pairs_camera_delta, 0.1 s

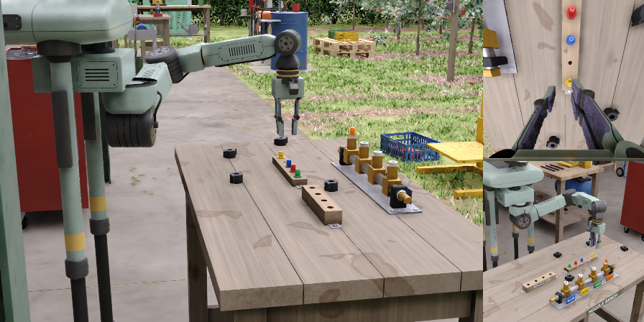R 132 -93 1954, 1 97 26, -99 5 -15, 28. Base. Camera 518, -1 -97 -26

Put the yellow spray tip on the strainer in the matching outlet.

position x=-16 y=+20 z=+11 rotation rx=-0.2 ry=-0.1 rz=+0.4 | base forward=+0 left=+0 turn_left=+0.0
